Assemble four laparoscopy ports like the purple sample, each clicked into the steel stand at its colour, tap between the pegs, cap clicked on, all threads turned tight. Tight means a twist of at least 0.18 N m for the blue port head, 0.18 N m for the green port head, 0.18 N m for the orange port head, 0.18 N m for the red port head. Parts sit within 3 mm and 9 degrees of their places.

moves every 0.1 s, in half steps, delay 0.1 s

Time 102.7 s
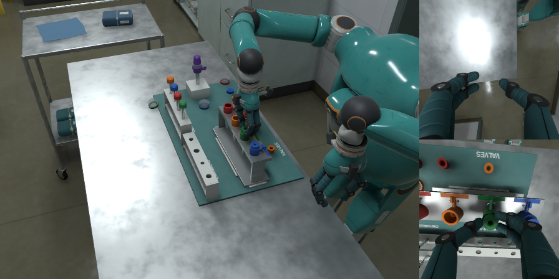C541 R529696496500600500544500410021t500481645i512518646m488519646e532642571 L573673404500600500599500513034t500526645i512475647m488475646e640631377

Rt500496500i500504500m500504500
Rm500503500
Rt500497500m500501500
R502498501t500496500i500504500m500503500
R505480503500498500500i500503500
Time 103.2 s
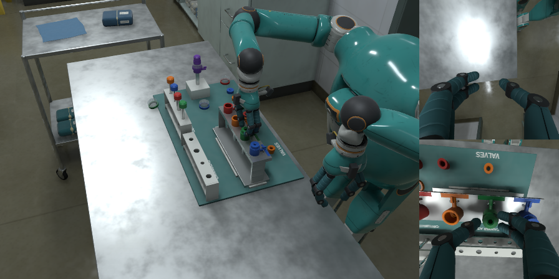C541 R530696496500600500543500410030t500476645i512523647m488523646e532642571 L573673404500600500599500513034t500526645i512475647m488475646e640631377

R511464505500496500500
R519472507500490500500
R528494512500484500500
R542514519500478500500
R554522524500474500500
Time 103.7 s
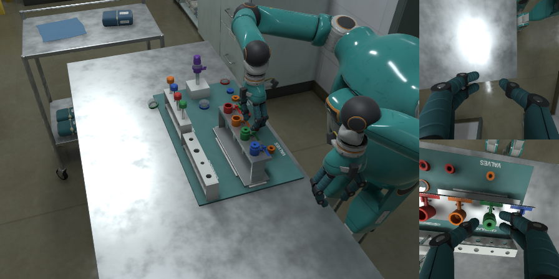C541 R536692499500600499553499415035t500474645i512525647m488526646e533640574 L573673403500600500599500513034t500526645i512475647m488475646e640631377

R546524521500478500500
R533524515500484500500
R529534514501486498500
R533550515501484498500
R539570517500482500500
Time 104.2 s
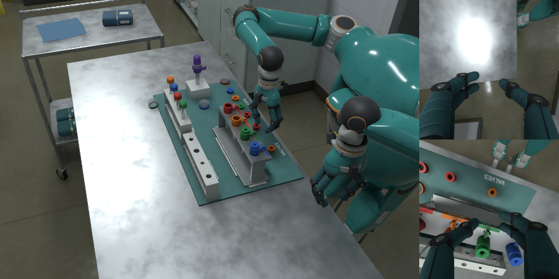C541 R546701504500600500567499426035t500474645i512525647m488526646e533645578 L573673403500600500599500513034t500526645i512475647m488475646e640631377

R543582518500480500500
R533574515500484500500
R520554509500490500500
R509528504
R502508501500498500500
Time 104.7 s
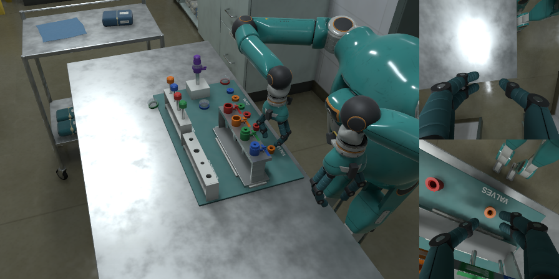C541 R554717507500600500575500434035t500474645i512525647m488526646e532654579 L573673404500600500599500513034t500526645i512475647m488475646e640631377

R500500500
hold
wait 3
R500520500
R500538500
R502544501500504500500e499520496
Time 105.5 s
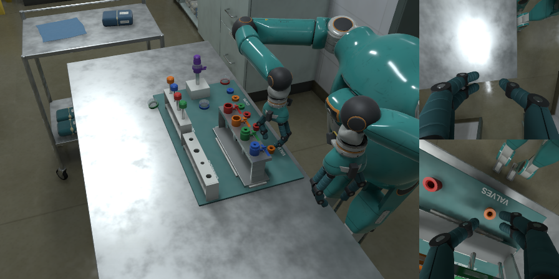C541 R554720507500600500576500435035t500474645i512525647m488526646e532657579 L573673404500600500599500513034t500526645i512475647m488475646e640631377

R500536500500506500500t500504500i500496500m500496500
R500522500500500500500t500511500i500489500m500488500
R500506500500496500500t500503499i500498499m500498499
Rt500502500i500498500m500498500
Rt500501500i500499500m500499500
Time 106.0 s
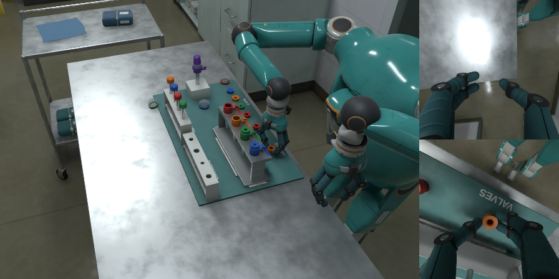C541 R554726507500600500575500434023t500480645i512520646m488520646e532659578 L573673404500600500599500513034t500526645i512475647m488475646e640631377

Rt500507498i500494499m500494499
Rt500511497i500491498m500491498
Rt500513495i500490497m500490497
Ri500492497m500490497
Rm500489497
